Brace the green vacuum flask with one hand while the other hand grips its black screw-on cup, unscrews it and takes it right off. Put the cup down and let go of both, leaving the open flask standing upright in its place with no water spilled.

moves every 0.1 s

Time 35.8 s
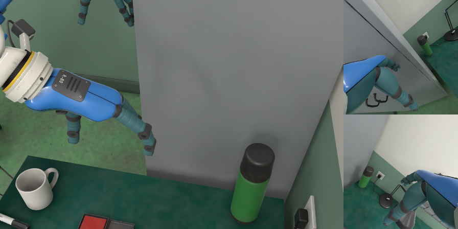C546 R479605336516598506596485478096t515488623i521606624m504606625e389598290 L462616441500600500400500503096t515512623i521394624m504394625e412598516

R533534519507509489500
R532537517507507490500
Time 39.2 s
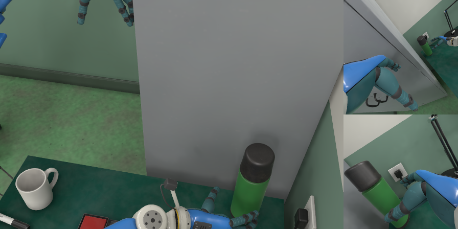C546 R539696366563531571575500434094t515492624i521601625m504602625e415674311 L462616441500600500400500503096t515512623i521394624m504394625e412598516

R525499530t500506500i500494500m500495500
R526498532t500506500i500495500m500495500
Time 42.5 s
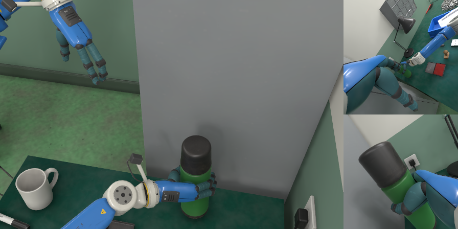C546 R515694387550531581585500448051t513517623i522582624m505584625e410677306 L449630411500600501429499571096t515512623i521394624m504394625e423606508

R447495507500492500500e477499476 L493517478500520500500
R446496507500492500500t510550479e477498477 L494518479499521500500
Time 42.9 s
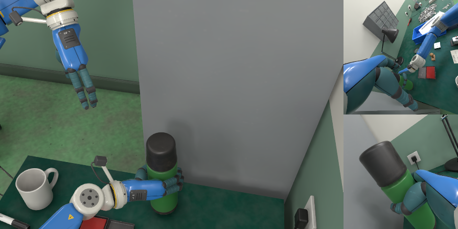C546 R493694390541530586590500457051t515517623i521582624m505584625e399677297 L448638402500600500452500588096t515512623i521394624m504394625e429612504

R446496508499492500500e477497482 L497517483500520500500
R446496508500492500500e477496483 L497517484500521499500
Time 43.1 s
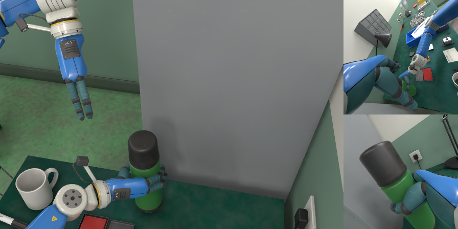C546 R483693391536531588592500462051t515517623i521582624m505584625e394677293 L448641399500600500466500594096t515512623i521394624m504394625e432616501

R446497507500492500500e476496484 L498516486500521499500
R445497507500491500500e475495485 L498516488500520500500
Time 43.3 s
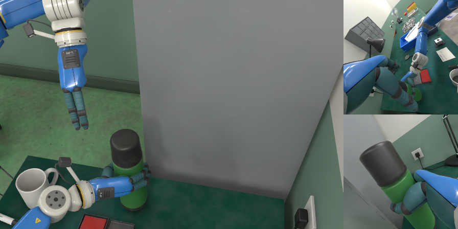C546 R472694393532531590594500467051t515517623i521582624m505584625e388677290 L448645396500600500480500598096t515512623i521394624m504394625e434620498

R446497507499492500500e476495486 L498515489500520500500
R451497507499492500500e479495489 L499514491499520500500
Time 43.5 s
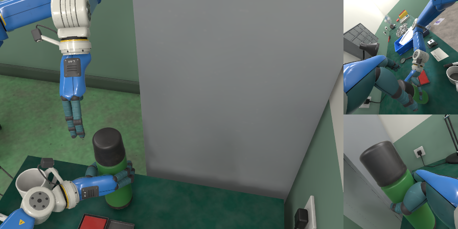C546 R461693394527531591596500472051t515517623i521582624m505584625e383676288 L447648393500600500494500600096t515512623i521394624m504394625e436623496

R458498506499493500500e482496492 L499512492499521500500
R469500504500495500500e485498494 L499511494500520500500
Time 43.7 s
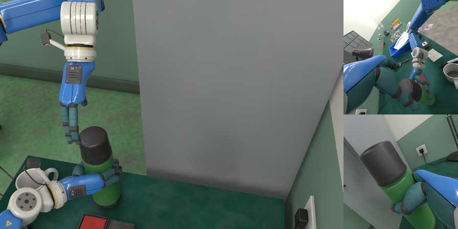C546 R453694395523531592597500476051t515517623i521582624m505584625e378676286 L448651392500600500509500600096t515512623i521394624m504394625e437627493

R480502503500497500500e490501497 L499509496500520500500
R488503502e495501499 L499507498500518500500
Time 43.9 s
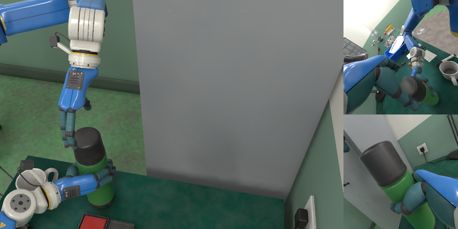C546 R450695396521531593597500477051t515517623i521582624m505584625e375677285 L448653391500600500523500597096t515512623i521394624m504394625e439630490

R493503502e498501500 L499503500500514499500
R496502502499499500500e499501500 L498501501500508499500
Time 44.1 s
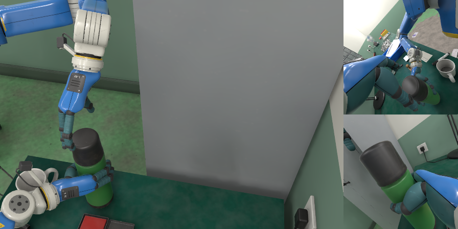C546 R449696396521530593597500478051t515517623i521582624m505584625e374677285 L448654390500600500531500595096t515512623i521394624m504394625e440632488

R497500501e500500500
Re502498499 L498498501500501500500
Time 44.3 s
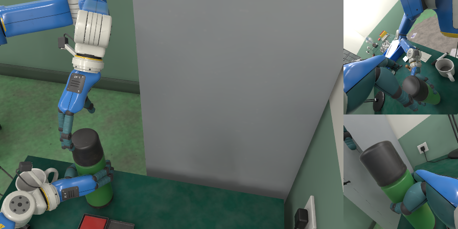C546 R449696396521531593598500478051t516517623i522582624m505584625e374678286 L448654391500600500533500595096t515512623i521394624m504394625e440632488

hold
hold
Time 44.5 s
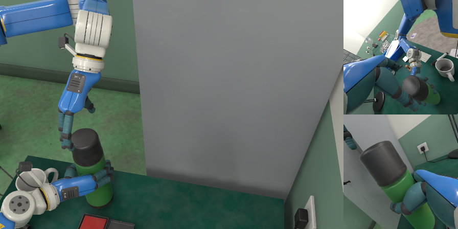C546 R449696396521531593598500478051t516517623i522582624m505584625e374678285 L448654390500600500533500594096t515512623i521394624m504394625e440632487

hold
hold
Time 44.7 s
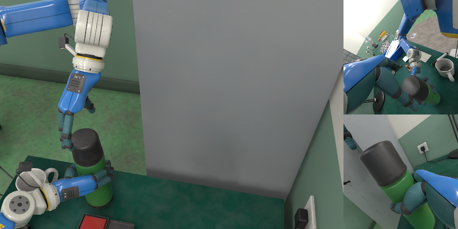C546 R449696396521531593598500478051t516517623i522582624m505584625e374678285 L448654390500600500533500594096t515512623i521394624m504394625e440632487

L497498502
L496497502
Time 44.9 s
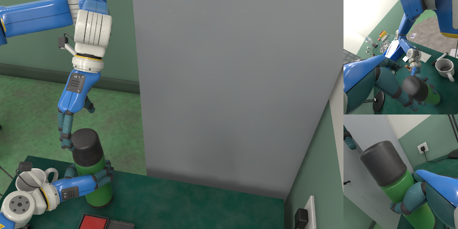C546 R449696396521531593598500478051t516517623i522582624m505584625e374678285 L448654391500600500533500594096t515512623i521394624m504394625e440632487

hold
hold
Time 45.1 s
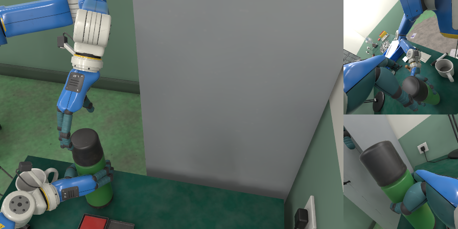C546 R449696396521531593598500478051t516517623i522582624m505584625e374678285 L447654391500600500533500594096t515512623i521394624m504394625e440632488

hold
L499499501500504500500t500496501i500505501m500505500
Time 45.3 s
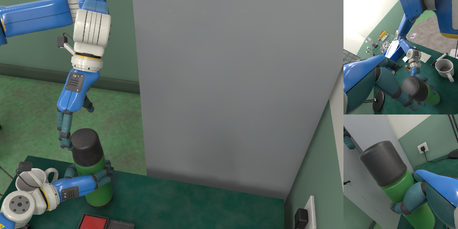C546 R449696396521531593598500478051t516517623i522582624m505584625e374678285 L447654391500600500533500594096t515512623i521394624m504394625e440632488

R499499500 L500502501500508500500
L500510501500512500500i500507501m500505500
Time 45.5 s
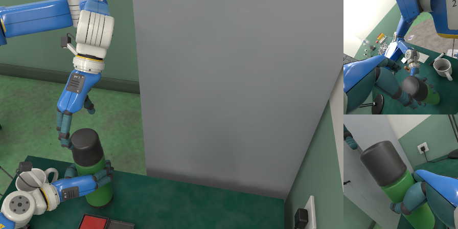C546 R449696396521531593598500478051t516517623i522582624m505584625e374678285 L447655391500600500540500592095t515508624i521399625m504398625e440633486

L500519501500513500500t500493500i500506500m500505500
L499528501500512500500i500505500m500505500
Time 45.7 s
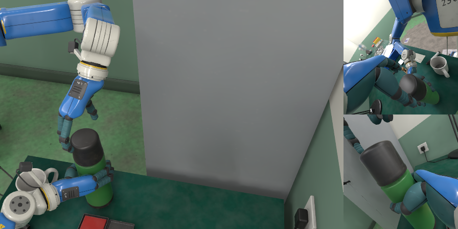C546 R449697396520531593598500478051t516517623i522582624m505584625e374678285 L448660391500600500548500588087t515505624i521404626m504401625e440636485

L499532501500510500500t500495500i500504500m500505500
L499529501500507500500t500495500i500505500m500505500e499516500
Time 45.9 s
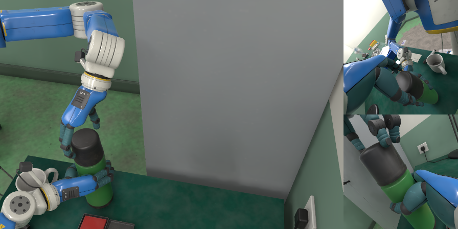C546 R449697396520531593598500478051t517517623i522582624m505584625e374678285 L448667391500600500554500584082t515502624i521406625m504404625e441640484

L498521501500504500500t500494500m500505500
L498510501t500494500i500504500m500505500
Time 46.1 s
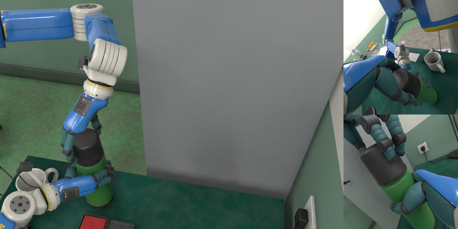C546 R449697396520531593598500478051t517517623i522582624m505584625e374677285 L448671391499600500556500583075t515498624i521409625m504407625e440642484

Lt500494500i500505500m500505500
Lt500498500m500505500
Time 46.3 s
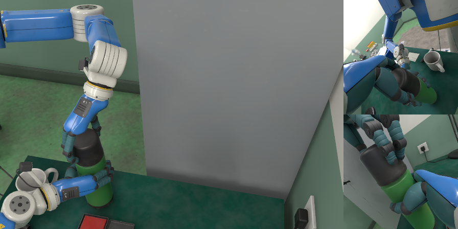C546 R449697396521531593598500478051t517517623i522582624m505584625e374677285 L448671391500600500556500583070t515496624i521412625m504410625e440643484

Lt499500500i500505500m500505500
Li500499500m500505500
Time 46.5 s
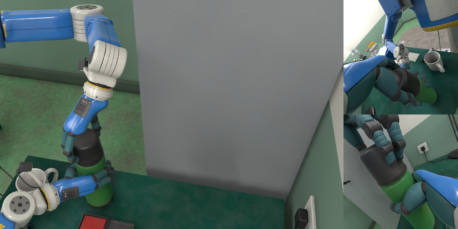C546 R449697396520531593598500478051t517517623i522582624m505584625e374677285 L448671391500600500556500583069t515497624i521413625m504413625e440643484

R498498501 Li500499500m500505500
Lt501478499i500512499m500505499
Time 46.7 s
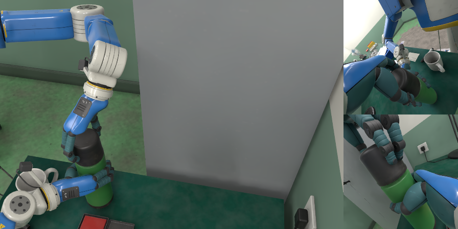C546 R449697396521531593598500478051t517517623i522582624m505584625e374677285 L448671391500600500556500583069t515497624i521412625m504414625e440643484

Lt503457493i499526497m500512498
Lt505443483i499536492m500518496
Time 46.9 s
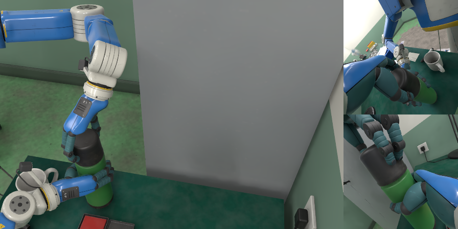C546 R449697396521531593598500478051t517517623i522582624m505584625e374677285 L448671391500600500556500583064t515494624i521415625m504414625e440643484

L499498500
Lt505444482i499537491m501521495
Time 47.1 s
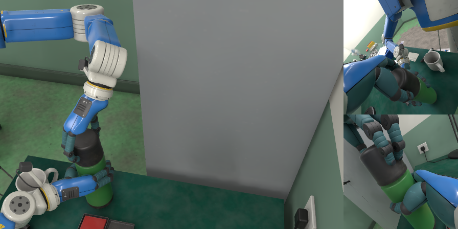C546 R449696396520531593598500479051t517517623i522582624m505584625e374677285 L448671391500600500556500583064t516493624i521415625m504414625e440643484

hold
L499498500t504445482
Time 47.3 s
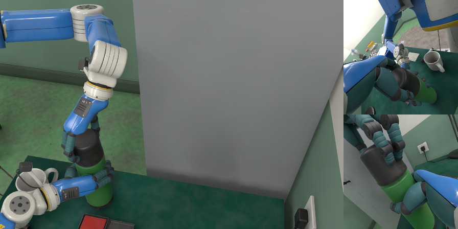C546 R449697396520531593598500479051t517517623i522582624m505584625e374677285 L448671391500600501556500583063t516493625i522415625m504414625e440643484

hold
hold
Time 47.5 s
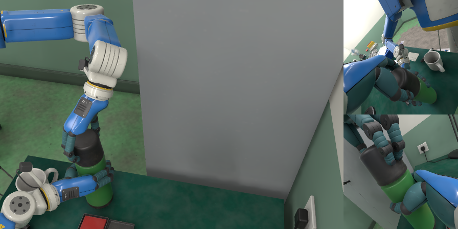C546 R449697396520531593598500479051t517517623i522582624m505584625e374677285 L448671391500600501556500583063t516493625i522415625m504414625e440643484

L499498500499492500500
L499498500499483500500
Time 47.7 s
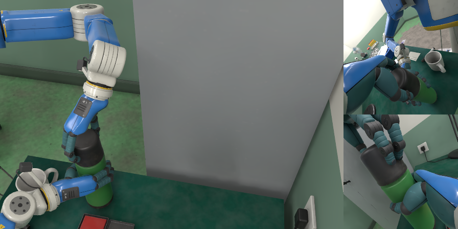C546 R449696396520531593598500479051t517517623i522582624m505584625e374677285 L448671391500600500550500586064t513493624i522415625m505413625e440643485

L499498501499473500500
L499498501499467500500
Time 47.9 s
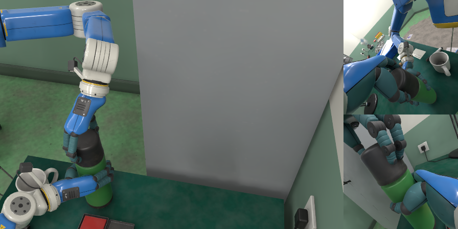C546 R449696396519531593598501480050t517518623i522582624m505584625e374677285 L447671391499600500534500594063t505492623i524416625m507412625e439642488

L500498501499466499500t514445482m498523495
L502498500500465499500t521445483m497524495e494484518
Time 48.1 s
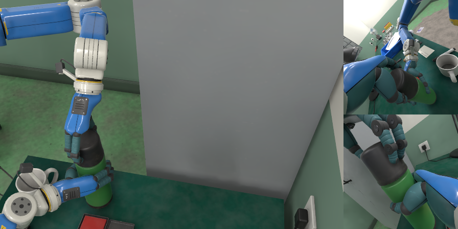C546 R449696396517531594598501481050t517518623i522582624m505583625e375676285 L447671391499600500513500599061t499491622i525417625m508412625e438641492

L503497501500458499500t526446483m496525495
L503497502501450499500t528445483e497482509
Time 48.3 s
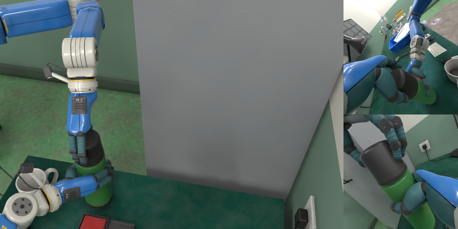C546 R449696396517531594598501482050t517517623i522582624m505583625e375675285 L447671391499600500486500599063t506492624i524416625m506412625e437637495

R498499501499504498500 L502498502501444499500e502495497
L500498501501441499500t515444481m499522495
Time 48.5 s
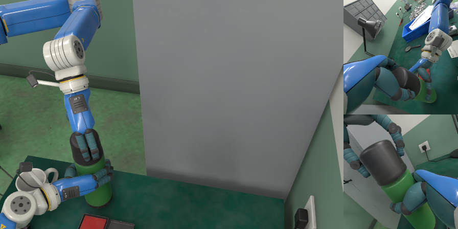C546 R448697397519531593598500480050t517517623i522582624m505583625e375677285 L448671391499600500450500586063t522493625i521415625m503415625e437635495

L498498500500439500500
L498498500500440500500t503445481m501519496e512479459
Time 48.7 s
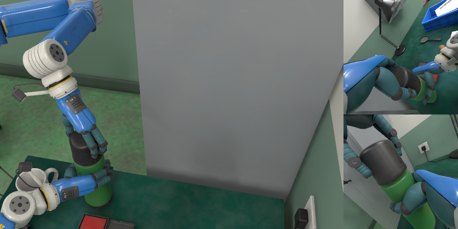C546 R448697396520531593598500479050t517517623i522582624m505583625e374678285 L448671391499600500419500559062t524493624i520414625m502415625e439634490

R500498499 L498498500500440500500e512476451
L497498500501439500500t500445482i499538491m502519496e508461445
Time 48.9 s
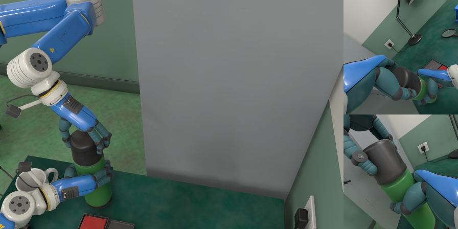C546 R449697396520531593598500479050t517517623i522582624m505583625e374678285 L448671391499600499402500521062t524492624i520414625m502415625e441629481

L497498500501439500500e500445443
L497498500501440500500t499445482i500538491e491438443
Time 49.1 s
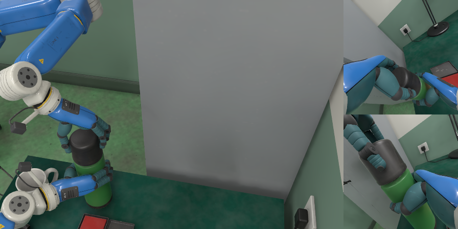C546 R448697396520531593598500479050t517517623i522582624m505583625e374678285 L448671391500600500402500480062t524492624i519414625m502415625e441618470

L497498501500440500500t498446482e483442445
L498498502500440500500e477448447
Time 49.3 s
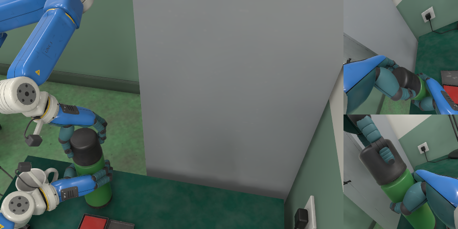C546 R448697396520531593598499479050t517517623i522582624m505583625e374678286 L448671391500600500418500442063t522492624i520414625m503415625e438606459

L498498502500440500500t498445482e473455449
L498498502500439500500e472464452
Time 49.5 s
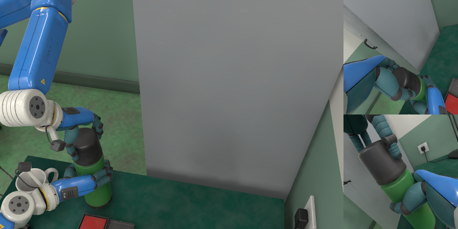C546 R448697396520531593598499479050t517517623i522582624m505583625e374678286 L448670391500600500449500414063t521493624i520414625m503415625e433597449

L498498501500454500500t498445482m502520496e478477465
L498498501500477500500
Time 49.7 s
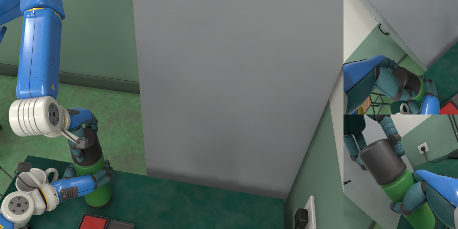C546 R448697396520531593598499479050t517517623i522582624m505583625e374678286 L448670391500600500476500403063t520492624i521414625m503414625e427592441

Lt498445482
Rt505549480m499478493
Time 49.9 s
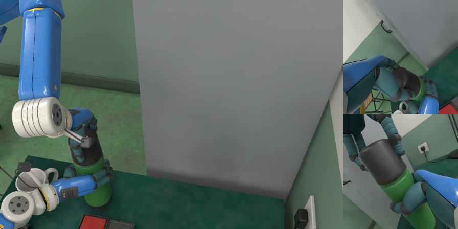C546 R448697396521531593598499479050t517517623i522582624m505583625e374678286 L448670391500600500478500402063t519493624i521414625m504414625e427591440

hold
L499498501500500500500t498445482
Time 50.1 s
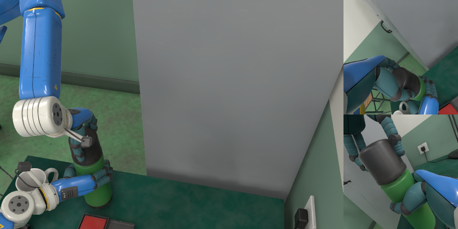C546 R448696396521531593598499479050t517517623i522582624m504583625e374678286 L448670391500600500478500402063t519493624i521414625m504414625e427591440

hold
hold
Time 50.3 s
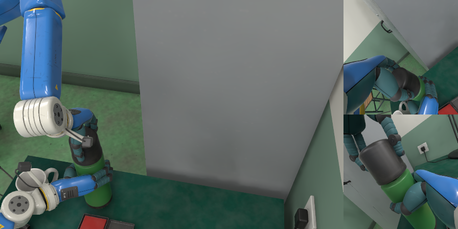C546 R448697396521531593598499478050t517517623i522582624m504583625e374678286 L449670391500600500479500402063t518493624i521414625m504414625e427591440

hold
L497498501
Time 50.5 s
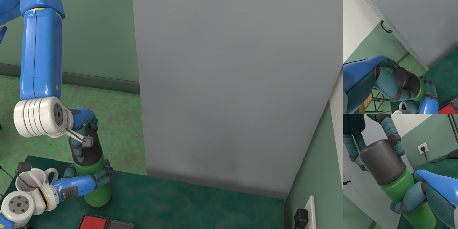C546 R448696396521531593598499478050t517517623i522582624m504583625e374678286 L449670391500600500479500402063t517493624i521414625m504414625e427591440

Lt498465494i500523497m501513498
L497498501500502500500t499494500i500504500m500502500e497497498
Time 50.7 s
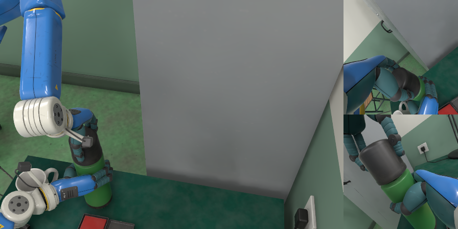C546 R448696396521531593598499478050t517517623i522582624m504583625e374678286 L449670391500600500479500402064t517493624i521414625m504414625e427591440

Lt500502500i500498500m500498500e496495497
L497498501500503500500t500503499i499496500m500496500
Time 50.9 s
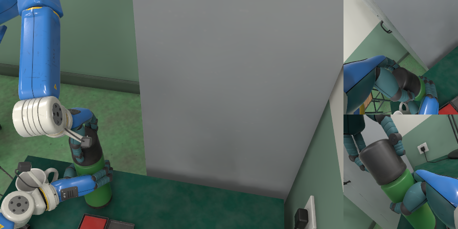C546 R448696396521531593598499478050t517517623i522582624m504583625e374678286 L448670391500600500478500403068t518496624i521412625m504412626e426590440

L498499501500503500500t499508499i499493500m500492500
L499499501500503500500t498512499i499487500m500488500
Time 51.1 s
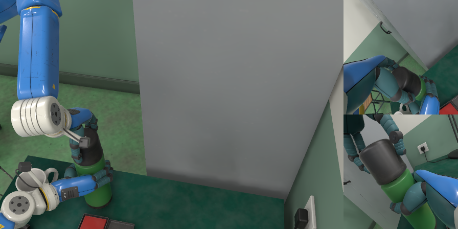C546 R449697396521531593598500478050t517517623i521582624m504583625e374678286 L448670391500600500476500403077t517500624i521408625m504408626e426590440

L499499501500505500500t498507500i500490500m500494500
L499498501500510500500t498500501i500499500m500501500
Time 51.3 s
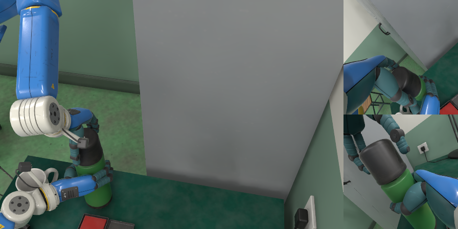C546 R449697396521531593598500478050t517517623i521582624m504583625e374678286 L448670391500600500471500404089t516505624i521400625m504403626e426590440

L500498501500520500500t499496501i501506500
L500498501499537500500t499496501
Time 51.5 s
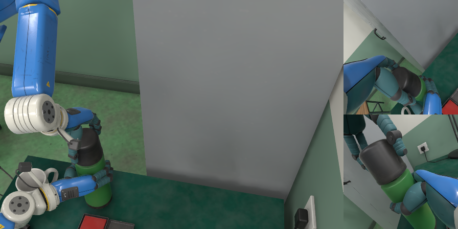C546 R449697396521531593598500479050t517517623i521582624m504583625e374678286 L449670391500600500456500410082t516503624i521405625m504406626e426589441

L499499501499551500500t500497500e498487527
L498498501500557500500
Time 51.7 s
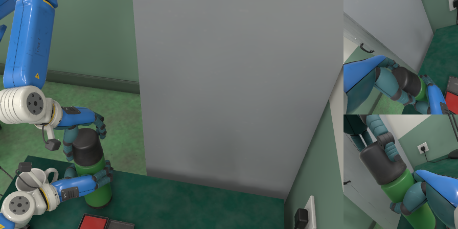C546 R449697396520531593598500479050t517517623i521582624m504583625e374678286 L448670391500600500425500433079t515501625i521406625m504406626e426586447

L499498501500559500500t500499500
L499499501499559500500e502497550
